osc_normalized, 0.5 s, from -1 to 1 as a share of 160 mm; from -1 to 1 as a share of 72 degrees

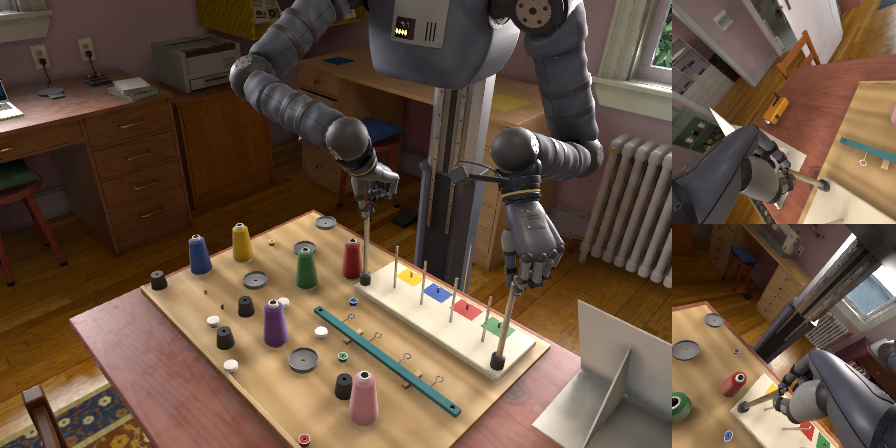R 314 33 221, 0 0 -100, -99 -11 0, 0, tips 15 36 125, 15 59 126, 6 44 74, -10 40 66, -21 39 59. L 354 369 221, 0 0 -100, -62 -79 0, 2, tips 14 -33 124, 16 -56 126, 7 -43 74, -10 -40 66, -21 -39 59. Base. Camera 1048 582 746, -65 -56 -52, -65 76 -1

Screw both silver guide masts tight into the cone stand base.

[0.001, 0.000, 0.001, -0.002, -0.001, -0.787, 1.00, 0.012, 0.056, -0.025, 0.009, -0.048, -0.021, 0.000, 0.003, -0.034, 0.001, -0.001, -0.037, 0.004, 0.002, -0.022, -0.001, -0.004, -0.004, -0.001, 0.003, -0.785, 1.00, 0.003, -0.047, -0.017, 0.010, 0.050, -0.020, 0.000, -0.001, -0.036, 0.001, -0.001, -0.032, 0.002, -0.007, -0.021, 0.000, 0.000, 0.000]
